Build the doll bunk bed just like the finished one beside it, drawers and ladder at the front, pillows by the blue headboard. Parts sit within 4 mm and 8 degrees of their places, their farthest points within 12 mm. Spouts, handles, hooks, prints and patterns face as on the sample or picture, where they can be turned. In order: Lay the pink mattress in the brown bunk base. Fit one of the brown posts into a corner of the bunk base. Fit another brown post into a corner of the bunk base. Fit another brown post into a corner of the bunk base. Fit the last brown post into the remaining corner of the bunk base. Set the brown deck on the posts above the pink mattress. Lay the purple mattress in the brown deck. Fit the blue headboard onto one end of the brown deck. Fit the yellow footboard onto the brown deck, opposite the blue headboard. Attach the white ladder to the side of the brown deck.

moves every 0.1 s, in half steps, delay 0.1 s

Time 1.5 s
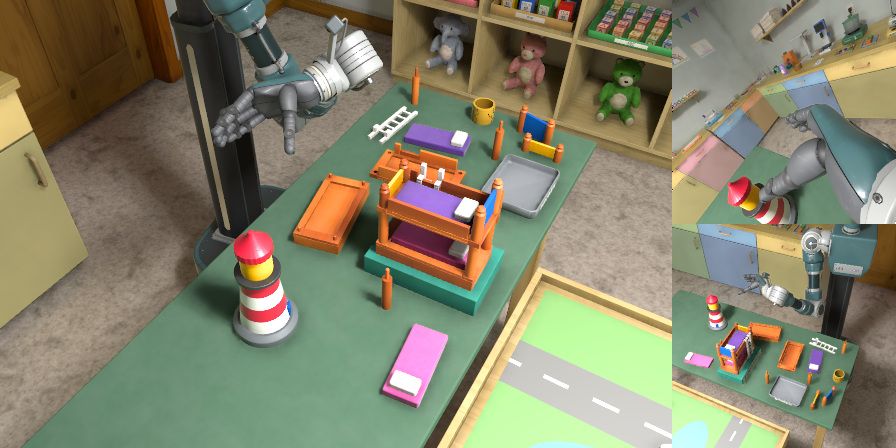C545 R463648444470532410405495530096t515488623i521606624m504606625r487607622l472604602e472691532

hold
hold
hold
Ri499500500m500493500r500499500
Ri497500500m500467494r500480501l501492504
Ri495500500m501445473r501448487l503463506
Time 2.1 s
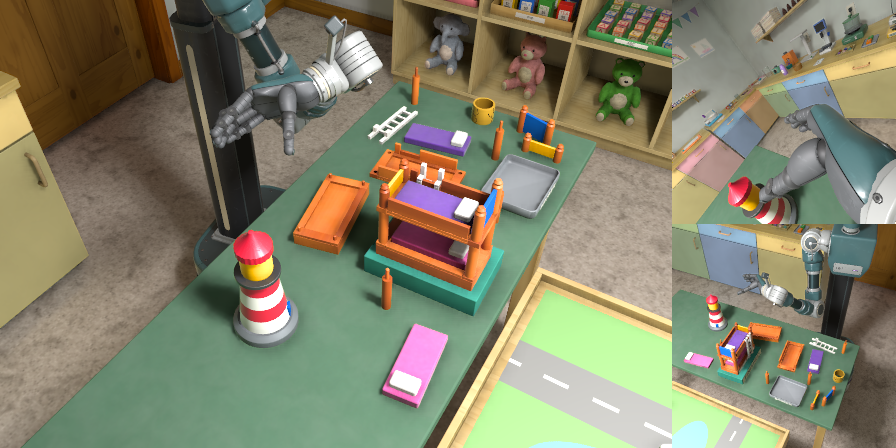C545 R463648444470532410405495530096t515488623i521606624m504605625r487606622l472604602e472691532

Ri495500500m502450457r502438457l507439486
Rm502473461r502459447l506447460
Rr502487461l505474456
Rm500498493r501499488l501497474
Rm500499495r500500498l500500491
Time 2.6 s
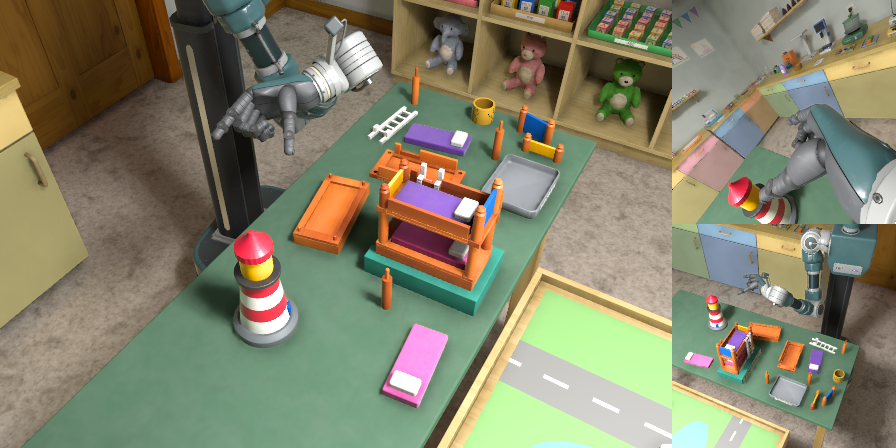C545 R463648444470532410405495530072t515488623i515605624m506544580r490540571l479538571e472691532

Rr500500498
Rl500500498
Rm500500499l500500498
Rt500501500i500496501r500500498l500501497
R505490483496494501500t500506502i500488502r500500499e485506472
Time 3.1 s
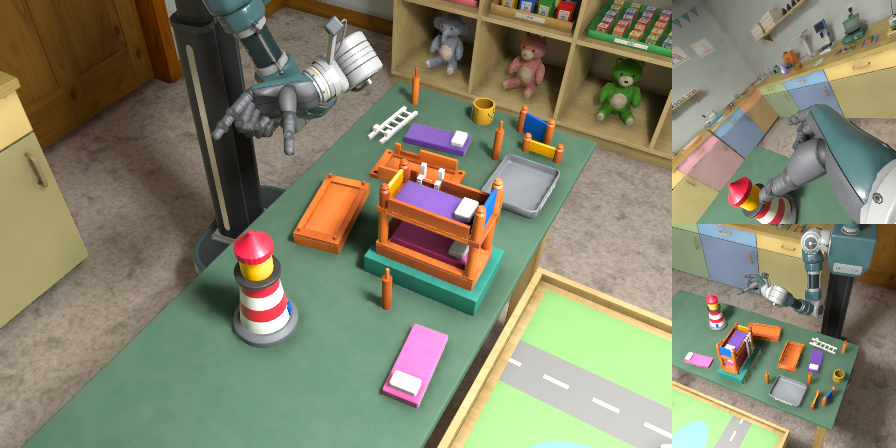C545 R463648444470532410405495530072t515488623i515605624m506543575r490540567l479539561e472691532

R515480457492484503500t500512501i500483501e464510433
R527470433488474504500t500515501i500486501e450508409
R535464419485468507500i500489500e458500416
R543460416481466507500t500510500i500495500e453494413
R547460419479466508500t500510500i500496500e441490404
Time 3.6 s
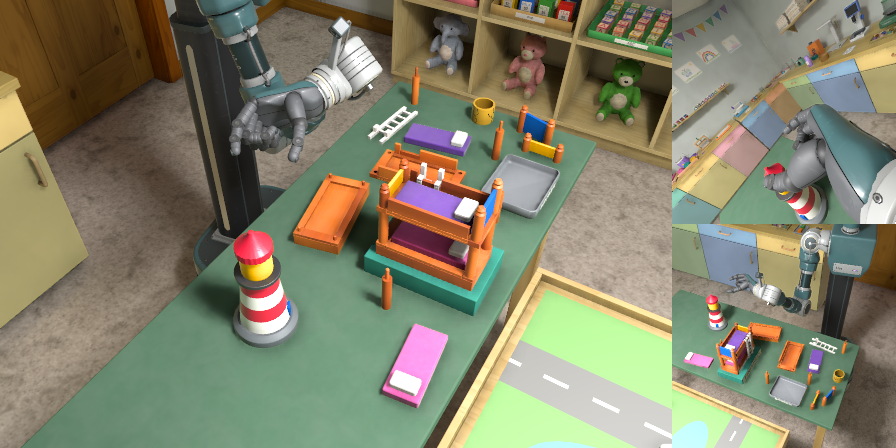C545 R470641428487523404401493512045t515504625i515585626m506543575r490540566l479539559e464692516

R548460421479466510500t500504500i500497500e446486418
R548462423477466510500t500503500i500497500e461484438
R551464427477466510500t500499500i500499500e469484448
R553464430477466510500t500510499i500490499m500500498r500500499l500500499e469482450
R554464432477466510500t500501500i500499500m500500499r499500500l501500500e469478450
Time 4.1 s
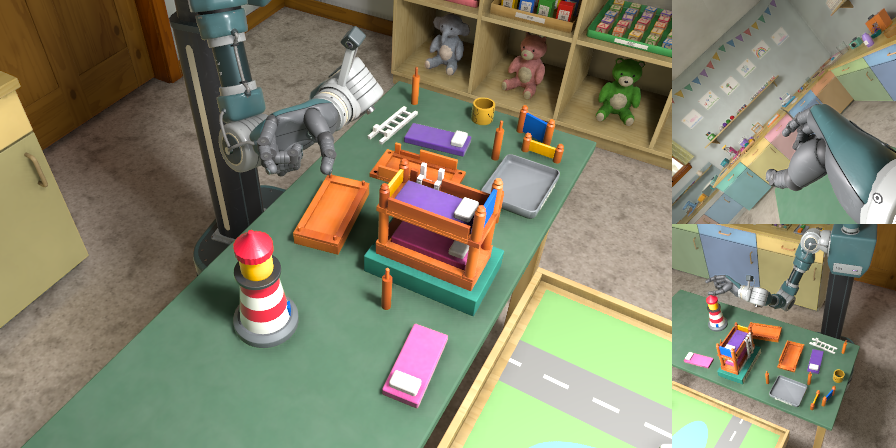C545 R484631407515504401403483485036t515511625i515581626m506543575r490540566l479539559e452689497

R554468432477466510500t500501500r499500500e469474450
R554470434478466512500m500500501r500500501l500500501e469472448
R556470436478466512500i500502500e473468448
R557470438480466512500e475464447
R559472439480466513500
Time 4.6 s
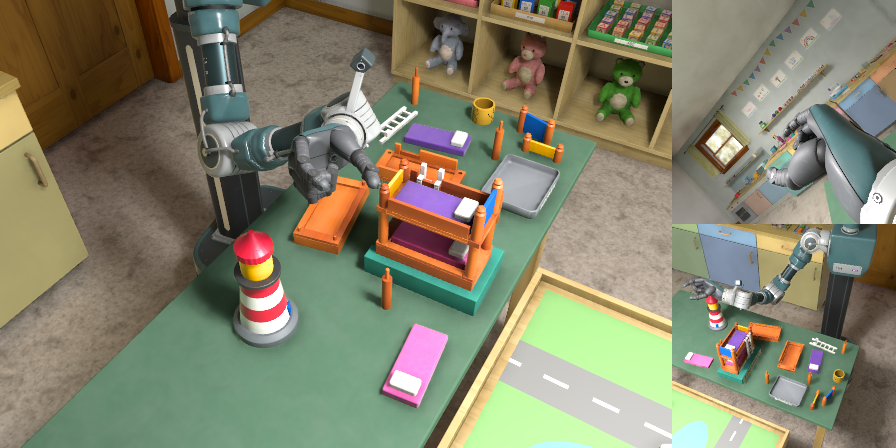C545 R499622389543488411413468462033t515513625i515580626m506543574r490540566l478539560e445682483

R559474439480466513500
R559476439482466515500
R559478441484464515500
R557482442487464516500
R558488444489464518500
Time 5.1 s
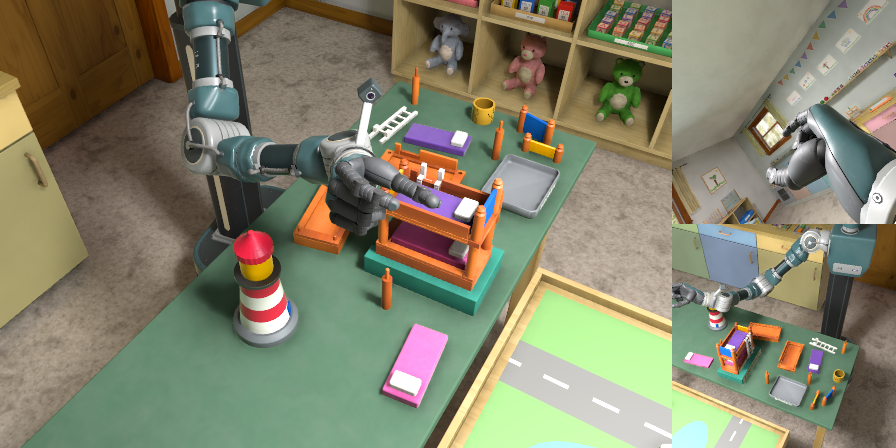C545 R516616373570482430433451445033t515513625i515580625m506543574r490540566l478539560e442670470

R558494444493464521500
R554502446500466524500
R550508449504468526500
R543520454511472527500
R534528458517476530500
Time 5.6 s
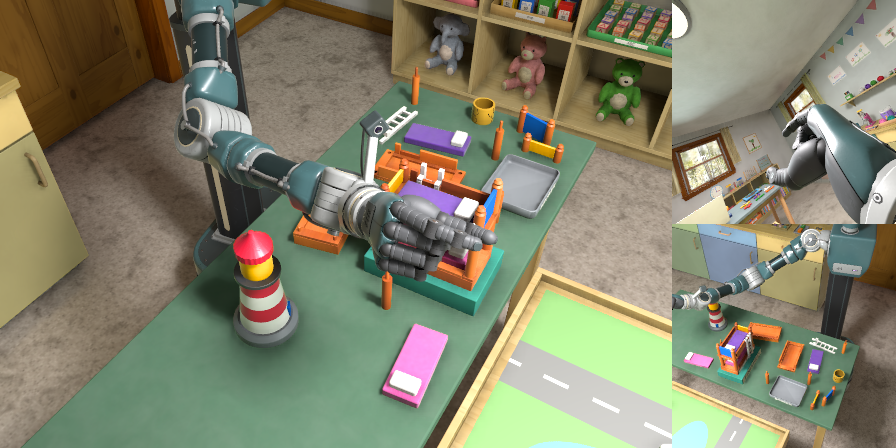C545 R531617358589497455463439430033t515513625i515580625m506543574r490540566l478539560e445654458

R521536466521482529500
R512538474523488529500
R505544483525494528500
R498546488527498530500
R495554497529500530500
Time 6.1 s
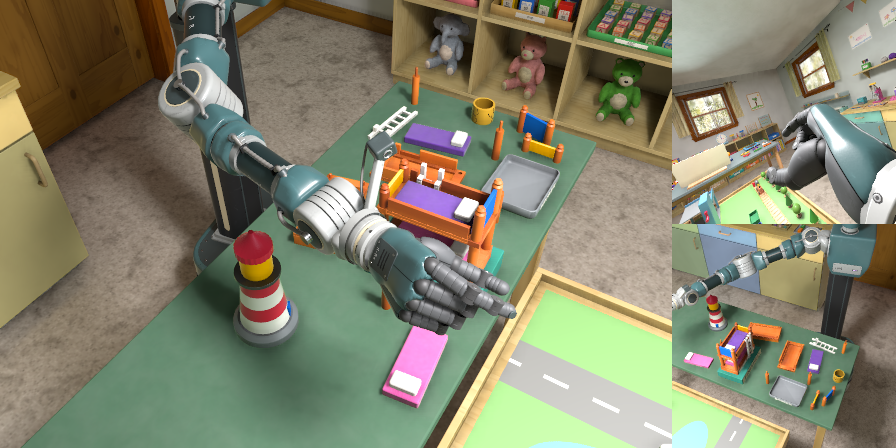C545 R536629349591528469486448416033t515513625i515580625m506543574r490540566l478539560e445635450

R492554501529502528500
R489556508529506528500
R486556513527508528500
R482558515527510528500
R479560518527510526500
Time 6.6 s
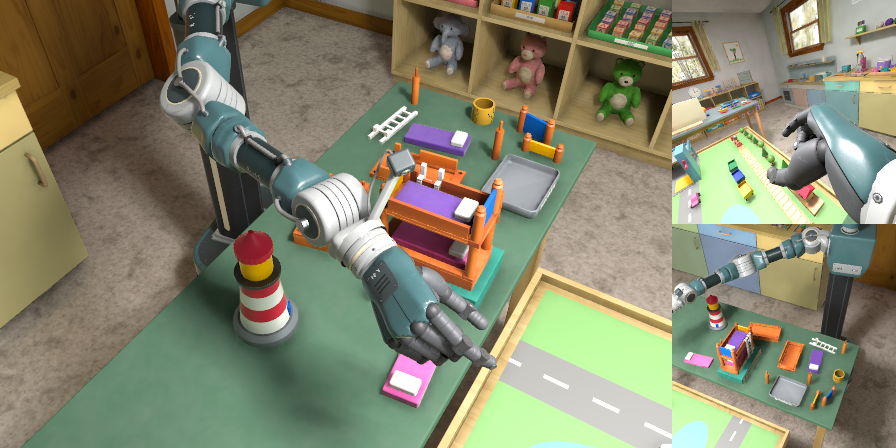C545 R533646349579557476493470405033t515513625i515580625m506543574r490540566l478539560e446634450

R477560522527512526500
R476560526527514528500
R476560528525516528500
R477562532523516527500
R478564536523518527500
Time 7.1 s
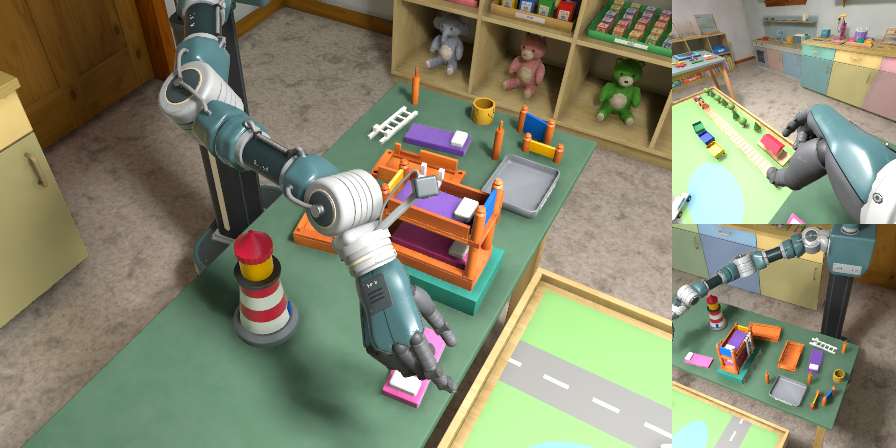C545 R526663354560578483485490402033t515513625i515580625m506543574r490540566l478539560e445634450

R476562540521520529500
R477560542519520529500
R477560544515522530500
R479558546513522528500
R483552545510520525500e523508504
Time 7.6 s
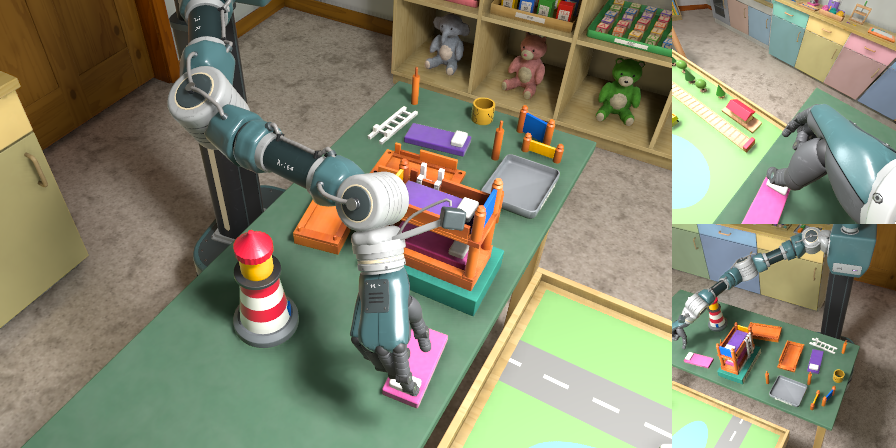C545 R519681365535593489467501406033t515513625i515580625m506543574r490540567l478539560e447637451

R486542539508516521500
R489530532507512517500
R494520523504508512500
hold
hold
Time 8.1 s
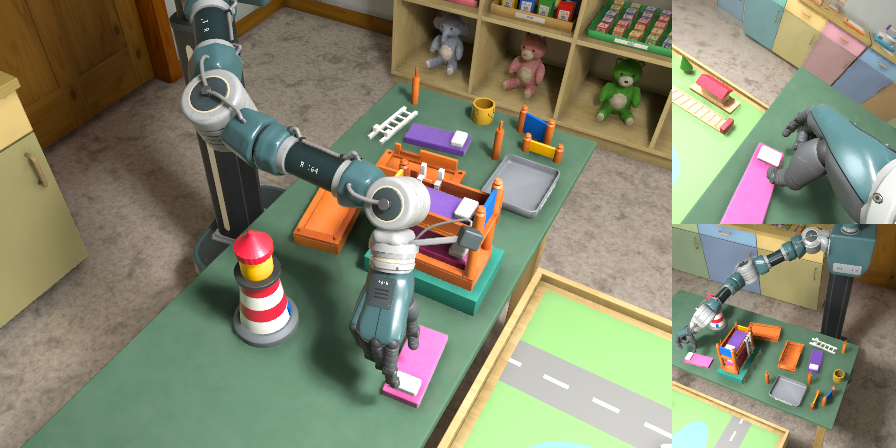C545 R516690373520598491456500410033t515513625i515580625m506543574r490540567l478539560e451639452

hold
hold
hold
R499496506
hold
hold
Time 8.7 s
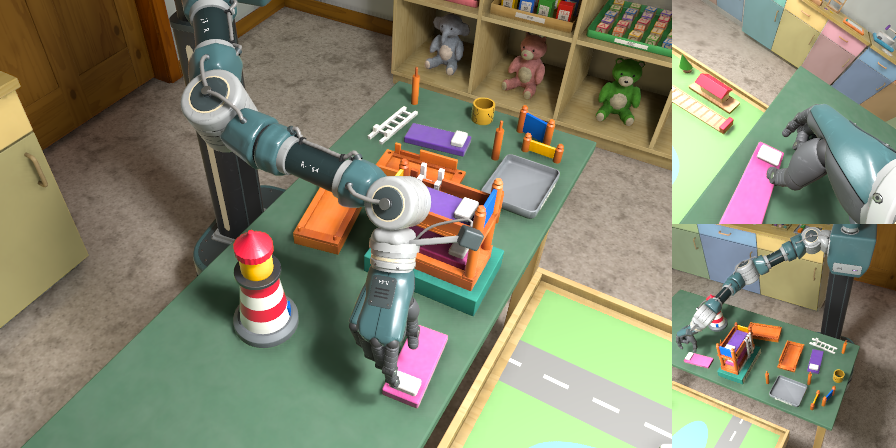C545 R516690373520598491456500410033t515513625i515580625m506543574r490540567l478539560e451639452

hold
R498516500t500505500i500495500
R500532498500500502500
R502542500t500505500i500495500
R504538501498500502500t500504500i500495500
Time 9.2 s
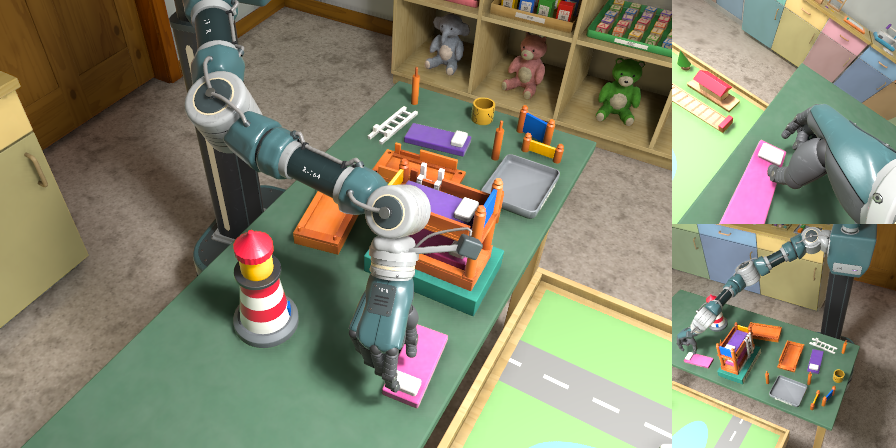C545 R516695372519598491456500410028t515517625i515576626m506543574r490540566l478539560e452640453

R502530502t500504500i500495500
R502520502t500504500i500495500
R498510502t500505500i500495500
R498502502t500505500i500494500
Rt500505500i500494500
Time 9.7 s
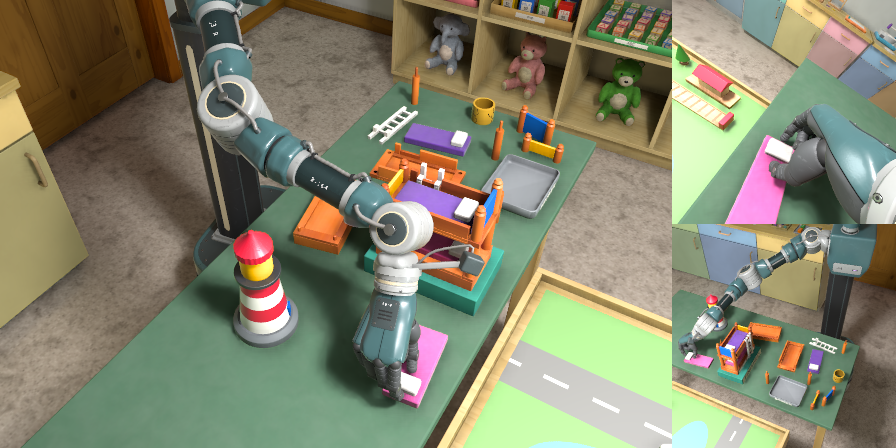C545 R517701372518598491456500410019t516522625i515569626m506543574r490540567l478539560e456643454

Rt500506500i500494500
Rt499506500i499499500
Rt499506499
Rt499502499i500497499
Rt500505498i501491498m500500499r500500499l501500499
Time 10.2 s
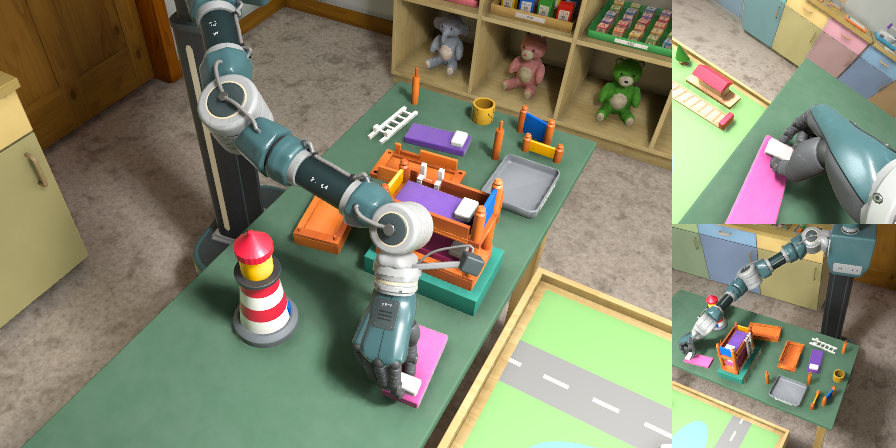C545 R517701372518598491456500410012t515528625i515567626m506543574r490540567l478539560e456643454

Rt501509498i502487497m500500497r500500497l501500497
Rt501513497i502485496
R499496504m500500497r500500497l501500497
R499478504500498500500m500500497r500500497l501500498
R498452502500494500500m500500497r500500497l500500498
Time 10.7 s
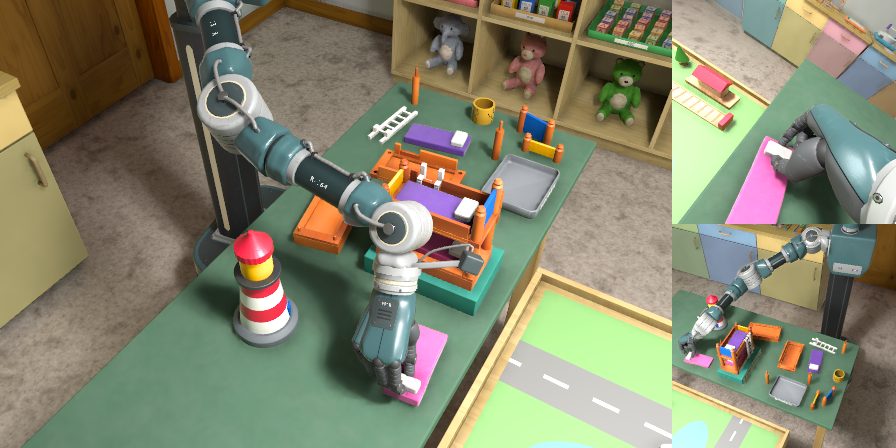C545 R517700372518598491456499410006t516531624i516561625m506543571r490540563l479539556e456643454

R492428499500486498500m500500497r500500497l500500498
R488418498500478498500
R484416499500470500500t500507498i501494498m500500497r500501497l500501498
R482420501500462500500t500504499i501497499m500500497
R479430508500460500500m500501498r500501499
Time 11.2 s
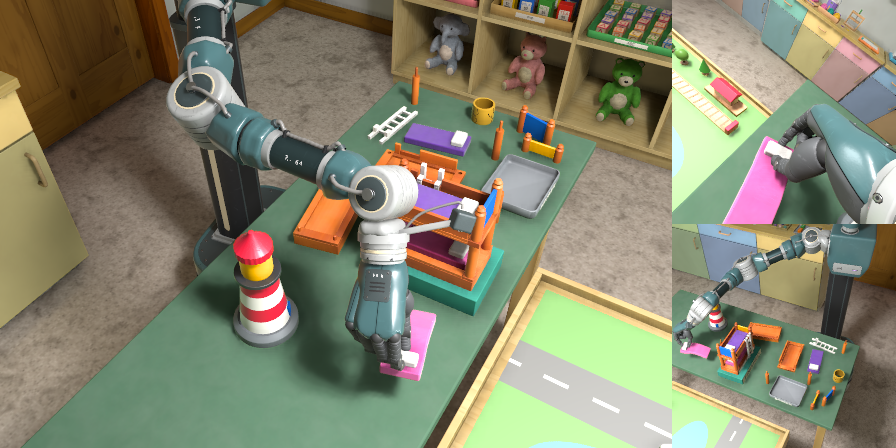C545 R515682371520598494474499403006t516531624i516561625m506544566r490540559l479540553e447637451

R476438512500460498500i500496499m500501500r499501500e439464490
R475446520500458498500m500500501
R474452527500458500500l500500501
R474458537500460500500i501494499r500501500
R475462543502460500500t501506498i501493498l500501500
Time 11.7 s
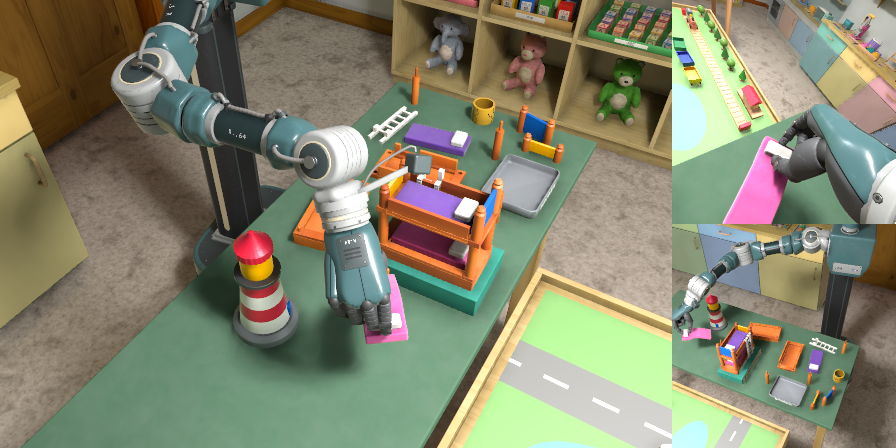C545 R508668376520598501511499401007t516531624i515562625m506544566r490541559l478541553e429628449

R472470551502460500500m500501499r500501499l500501499
R473476555500460498500t501508498i501492498m500501498r500501498l500501498
R474482561500460498500t500509498i501491498
R475486567502460500500t501510497i502490497m500500498
R475490571502458500500r500501499
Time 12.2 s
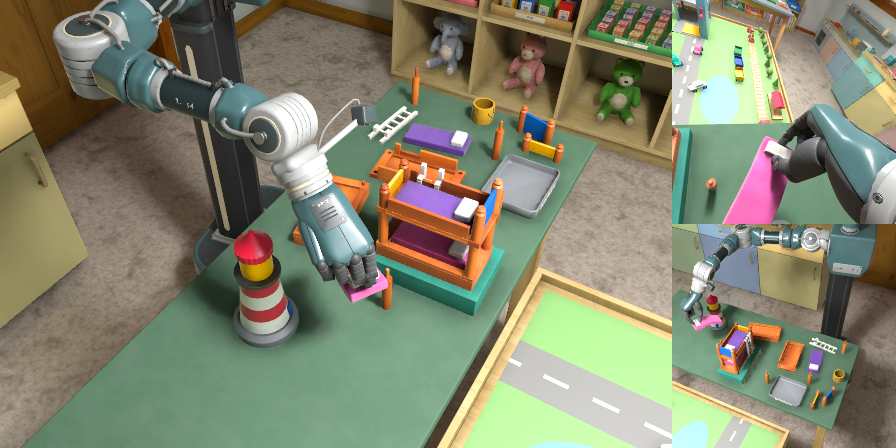C545 R502662390518598509546499411007t516531624i515561625m506545564r490543557l478542552e412614452

R476494575500458500500t501511497i502489496e455442524
R476498577500460500500i501490497
R478500577502460500500
R480504576502460500500
R482506576502460500500
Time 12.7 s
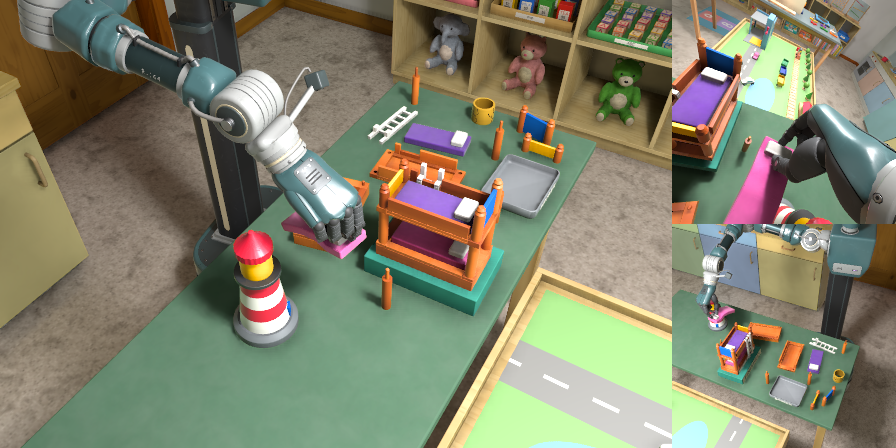C545 R496661410514598515575500434006t516531624i516561625m506545563r490543556l478542551e401598458

R484506576500460500500t501509498i501491497l501500499
R486506573500458500500t501510498i502490497
R488508573500458500500t501509498i501491497
R489508569502458500500t501511497i501490497
R493508566502460500500t501509497i501491497
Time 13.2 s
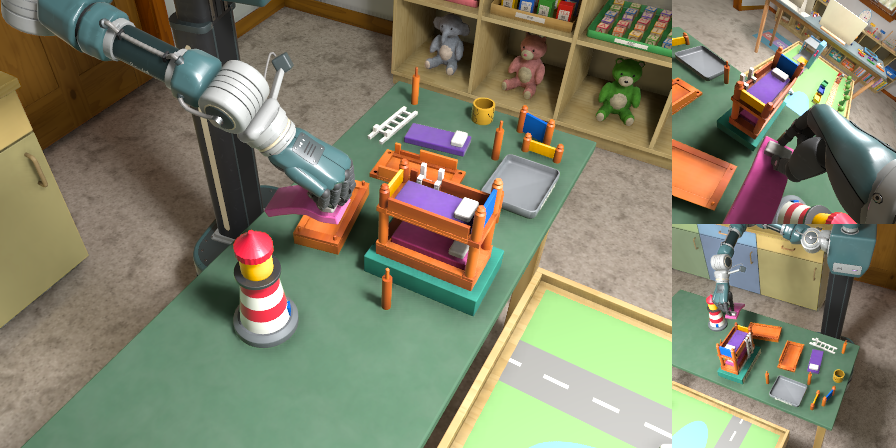C545 R492663429507598519594500466007t516531624i515561625m506545563r490543556l478542551e395595462

R494508562500460500500t501511497i502490497
R495508558500460500500t501507498i501493498
R499508555500458500500t501505499i501496499m500500501r500499501l500500501
R501510553500458502500m500500502r500499502l500499502
R502508548500460502500m500500503r500499502
